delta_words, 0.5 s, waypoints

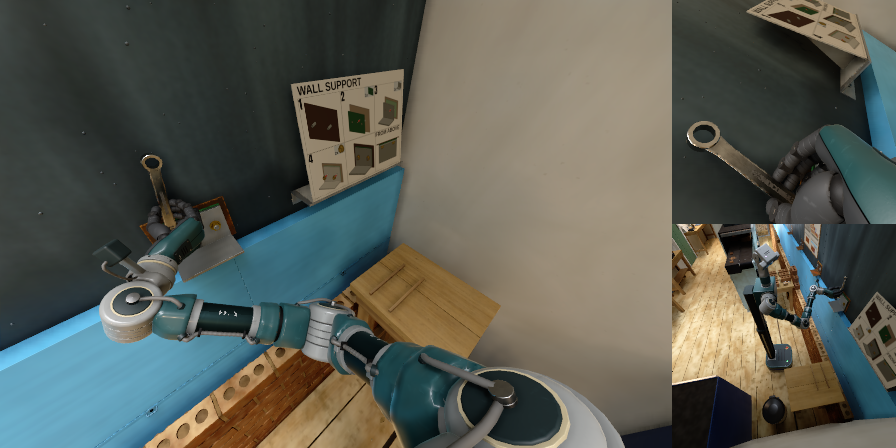R -354 285 390, -67 -15 73, 72 7 68, 15, tips 15 30 124, 21 61 125, 4 60 124, -13 58 121, -27 59 109. Base. Head -32 40. Camera 1541, 0 64 76, 100 0 0

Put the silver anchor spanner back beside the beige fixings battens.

R left 4 up 5 near 3 tipaway 1 tipright 1 close 15t500520493i500493497m500498499r500499500 B500500500 E500500
